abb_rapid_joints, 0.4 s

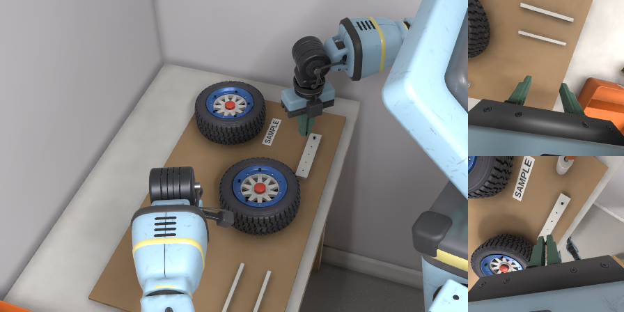R joints 102 35 -92 85 -92 85 -99, 539 -202 123, 0 1 -100, -51 -86 -1, 5. L joints 102 43 -87 92 -92 91 -111, 515 245 148, 0 1 -100, -33 94 1, 57. Torso joints 487. Base. Camera 43 627 1078, 45 -51 -74, -78 -63 -4
T_ROB_R: MoveAbsJ [102.1,35.0,-92.4,84.8,-91.7,85.5,-99.2], vmax, fine, tool0;
T_ROB_R: g_MoveTo 5.1;
T_ROB_L: MoveAbsJ [101.5,43.1,-87.3,92.4,-92.4,90.9,-111.4], vmax, fine, tool0;
T_ROB_L: g_MoveTo 56.7;
Set_torso [486.9];
Set_base [0.0,0.0,0.0];

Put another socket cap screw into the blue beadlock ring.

T_ROB_R: MoveAbsJ [102.0,23.8,-91.9,85.0,-92.3,86.5,-94.8], vmax, fine, tool0;
T_ROB_R: g_MoveTo 0.3;
Set_base [-0.1,-0.1,0.0];
